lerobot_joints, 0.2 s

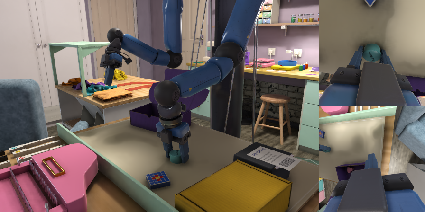R joints 25 -7 128 24 -98 -17, 460 -290 206, 46 21 -86, 5 -98 -21, 0. L joints -7 26 57 2 -94 9, 550 153 27, -21 0 -98, 4 -100 0, 51. Torso joints 734. Base. Camera 1150 607 423, -72 -63 -29, -65 76 -3
{"right_j1.pos": 25.3, "right_j2.pos": -7.0, "right_j3.pos": 127.6, "right_j4.pos": 23.6, "right_j5.pos": -98.3, "right_j6.pos": -17.2, "right_grip.pos": 0, "left_j1.pos": -7.0, "left_j2.pos": 25.9, "left_j3.pos": 57.3, "left_j4.pos": 1.6, "left_j5.pos": -94.2, "left_j6.pos": 9.0, "left_grip.pos": 55, "t1.pos": 733.6, "forward.pos": 0.0, "left.pos": 0.0, "turn_left.pos": 0.0}

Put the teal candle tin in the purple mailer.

{"right_j1.pos": 25.3, "right_j2.pos": -7.0, "right_j3.pos": 127.6, "right_j4.pos": 23.6, "right_j5.pos": -98.3, "right_j6.pos": -17.1, "right_grip.pos": 0, "left_j1.pos": -7.1, "left_j2.pos": 25.7, "left_j3.pos": 57.8, "left_j4.pos": 1.4, "left_j5.pos": -94.0, "left_j6.pos": 9.1, "left_grip.pos": 52, "t1.pos": 733.6, "forward.pos": 0.1, "left.pos": 0.1, "turn_left.pos": 0.0}
